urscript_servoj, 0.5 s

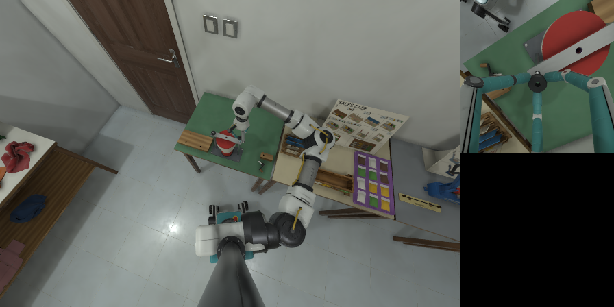R joints 98 38 -82 93 -87 101 -130, 533 -108 266, 1 0 -100, 100 10 1, 24, tips 0 -18 199, 16 10 199, -16 9 199. Torso joints 317. Base. Camera 90 -12 1078, 39 -3 -92, -9 -100 0
servoj([1.7039, 0.6600, -1.4264, 1.6305, -1.5143, 1.7554, -2.2626])
rq_move(220)
set_thumb([0.000, -0.018, 0.199])
set_index([0.016, 0.010, 0.199])
set_middle([-0.016, 0.009, 0.199])
set_torso([0.317])
set_base([0.000, 0.000, 0.0000])

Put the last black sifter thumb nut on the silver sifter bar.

servoj([1.6753, 0.6661, -1.4369, 1.6445, -1.5372, 1.7287, -2.2587])
rq_move(242)
set_thumb([0.000, -0.004, 0.195])
set_index([-0.002, -0.001, 0.192])
set_middle([0.001, -0.001, 0.192])
set_base([0.000, 0.000, -0.0002])
